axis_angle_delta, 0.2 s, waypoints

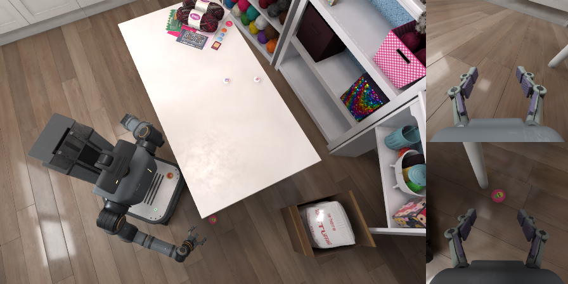R 461 -150 161, 25 62 -74, 93 -37 0, 85. L -231 414 118, -85 40 -35, 35 92 19, 80. Camera 523 -84 1832, -11 31 -94, 94 34 0

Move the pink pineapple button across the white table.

right position: 0.0 0.0 -0.9; rotation: -0.05 0.98 0.19 0.1
left position: 0.0 0.0 -0.9
